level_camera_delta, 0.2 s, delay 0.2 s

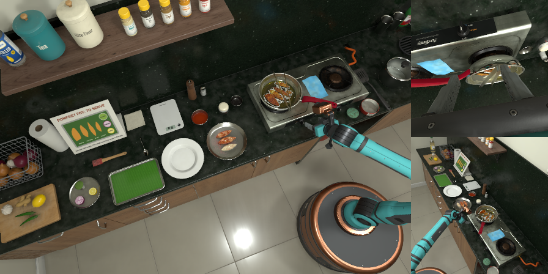R 481 1252 602, -26 71 65, -93 0 -38, 66. Base. Camera 1498, -5 92 39, 100 6 0

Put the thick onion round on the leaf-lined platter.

R483443474497463499500 B500500500
